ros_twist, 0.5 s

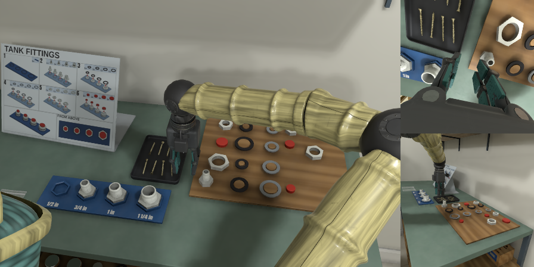R 670 -111 98, 1 0 -100, -1 -100 0, 38. Base. Camera -39 -262 869, 73 11 -67, 14 -99 -1

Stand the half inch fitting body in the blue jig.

twist: {linear: {x: 0.024, y: -0.097, z: -0.021}, angular: {x: 0.00, y: 0.00, z: 0.00}}
gripper: {position: 0.038}
cmd_vel: {linear: {x: 0.000, y: 0.000}, angular: {z: 0.000}}
